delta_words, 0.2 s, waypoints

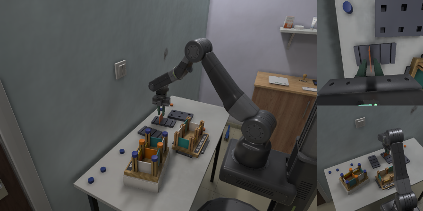R 23 677 1143, 0 100 0, 94 0 -34, 20. Base. Camera 747, 0 47 88, 100 -1 0

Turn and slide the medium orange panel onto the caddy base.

R down 13 tipaway 0 B500500500
